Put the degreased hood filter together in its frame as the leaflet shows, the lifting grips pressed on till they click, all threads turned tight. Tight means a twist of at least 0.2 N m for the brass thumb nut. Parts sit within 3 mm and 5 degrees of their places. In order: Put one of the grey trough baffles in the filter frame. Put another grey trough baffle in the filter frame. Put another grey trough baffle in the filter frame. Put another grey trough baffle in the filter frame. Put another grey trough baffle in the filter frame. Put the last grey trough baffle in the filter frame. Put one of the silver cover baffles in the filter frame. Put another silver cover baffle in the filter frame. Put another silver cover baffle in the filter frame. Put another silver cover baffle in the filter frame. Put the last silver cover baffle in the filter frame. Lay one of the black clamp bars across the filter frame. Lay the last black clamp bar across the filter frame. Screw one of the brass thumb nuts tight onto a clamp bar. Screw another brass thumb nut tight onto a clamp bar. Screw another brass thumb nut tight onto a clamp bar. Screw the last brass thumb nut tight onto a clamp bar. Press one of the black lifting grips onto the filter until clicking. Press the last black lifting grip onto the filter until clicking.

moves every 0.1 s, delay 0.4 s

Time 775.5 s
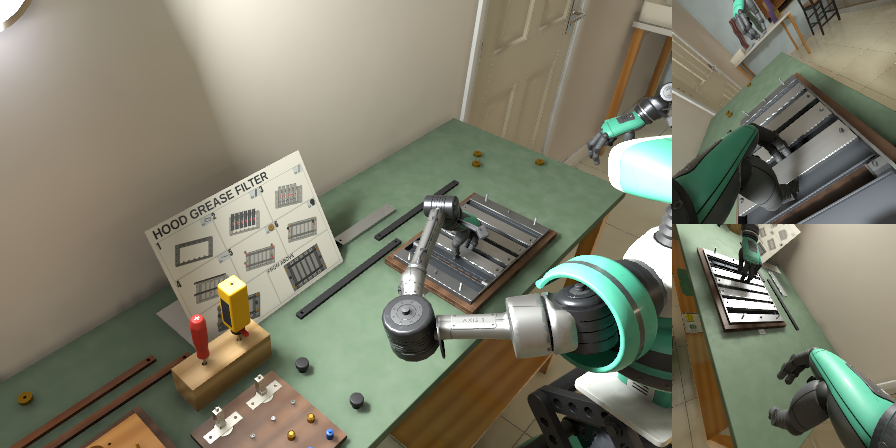C538 R684704587500600500401500512040t514520624i524574626m507575625r490540566l479540559e755678523 L581735528502600505429505430035t515478624i524428625m506429625r490457556l478458551e534699431

L464482521500472500500i500499500r500502507l501501505
L460491523500469499500m501500500r500501504l501501503
L459496524500468499500r500500503l501502504
L459499523500468500500r500500502e500494507
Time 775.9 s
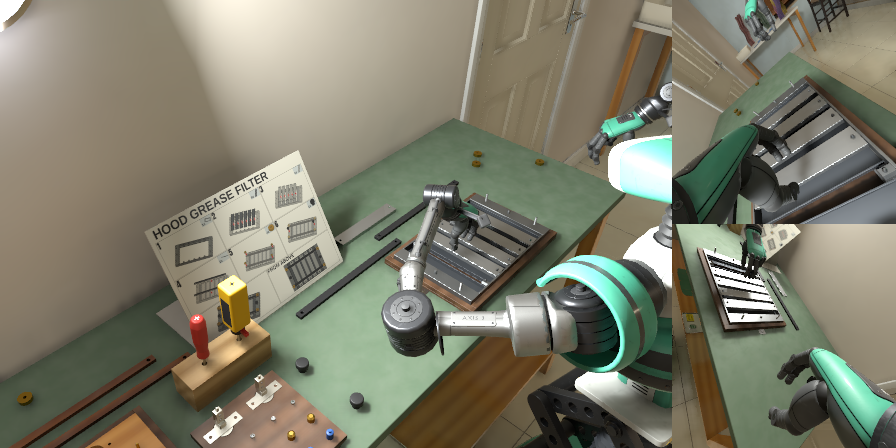C538 R684704587500600500401500512040t514520624i524574626m507575625r490540566l479540559e755678523 L578726529502600505435505425039t515480624i524426625m506426626r490457557l478458551e534696432

L459499523501468501500r500500502l501501504e501494511
L460500524501468501500l501500502e503495514
L460500524501468500500r500501501
L459500524500468500500r500501501
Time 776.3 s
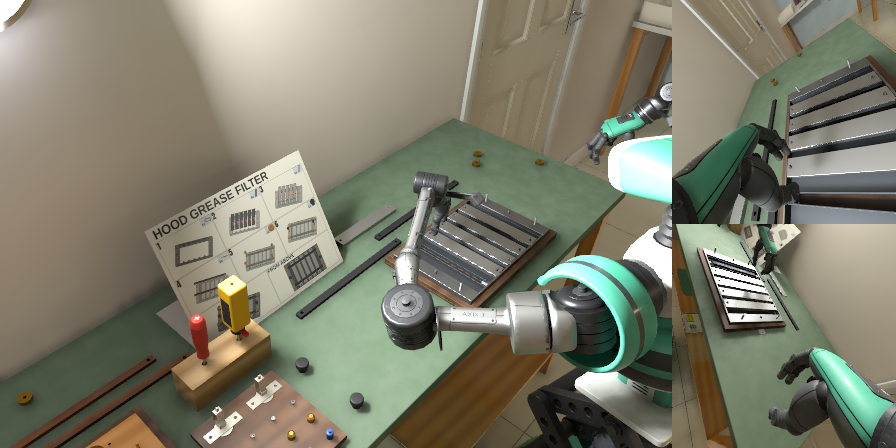C538 R683704587500600500401500512040t514520624i524574626m507575625r490540566l479540559e755678523 L563721538501600505470505405040t515480624i524426625m506426626r490459563l478460556e533693433

L459501523500468501500
L459504524501467501500
L461508523501468501500
L466516520500473501500
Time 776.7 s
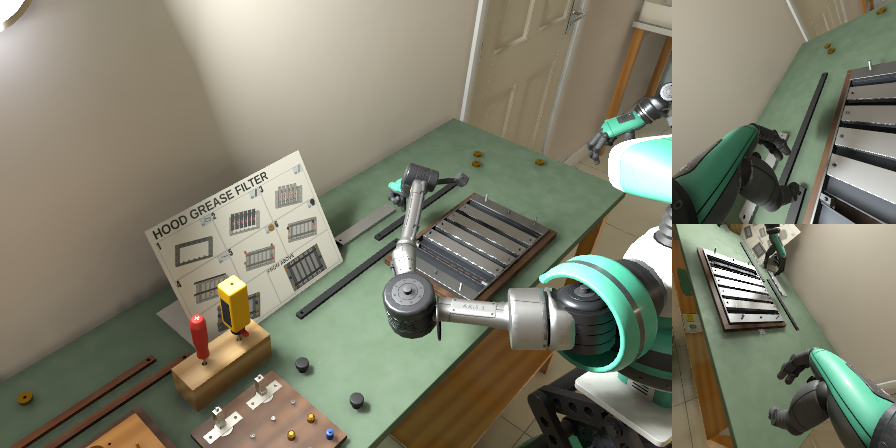C538 R684704587500600500401500512040t514520624i524574626m507575625r490540566l479540559e755678523 L548721546499600505509505401040t515480624i524426625m507426626r490459565l479461559e534691439

L474523515500479501500
L485524509500488501500
L495520503
L500511500
